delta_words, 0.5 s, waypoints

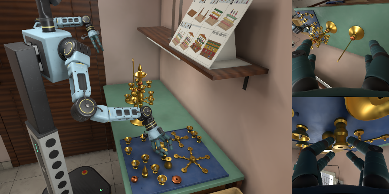R 94 712 800, 51 75 -42, 64 0 77, 26, tips 18 -20 132, 19 22 131, -19 21 131, -19 -21 131. L -353 361 1526, 41 81 -43, -7 50 87, 112, tips 19 66 131, 19 -66 131, -19 -66 131, -19 66 131. Base. Camera 782, 0 45 89, 100 1 0

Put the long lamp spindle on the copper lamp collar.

R right 0 tipaway 0 open 1t500499499i500500499m500491500r500509500 L right 0 B500501500
